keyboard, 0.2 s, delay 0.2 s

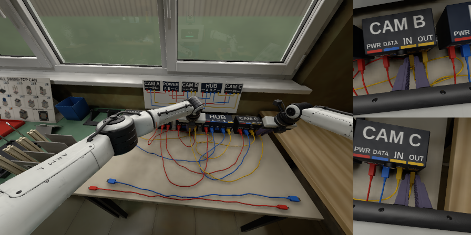R 487 516 464, 4 92 38, 100 -1 -9, 12. L 80 516 499, 3 92 38, 100 0 -8, 12. Base. Camera 566, 0 65 76, 100 0 0

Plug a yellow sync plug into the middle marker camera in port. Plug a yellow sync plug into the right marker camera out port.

R> w4 x12 L> w6 x12
